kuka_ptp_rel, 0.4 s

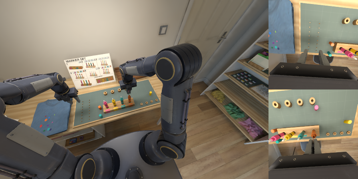R joints -40 34 -26 100 -6 55 20, 444 -91 204, 0 0 -100, 1 -100 0, 6. L joints -4 26 -14 96 -16 57 0, 470 296 200, 0 -1 -100, 1 -100 1, 40. Torso joints 552. Base. Camera 45 -20 758, 59 -17 -79, -28 -96 0

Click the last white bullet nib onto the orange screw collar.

R: PTP_REL {A1 0.21, A2 0.01, A3 -0.01, A4 0.02, A5 -0.02, A6 -0.09, A7 -0.19}
R: GRIP(0.2)
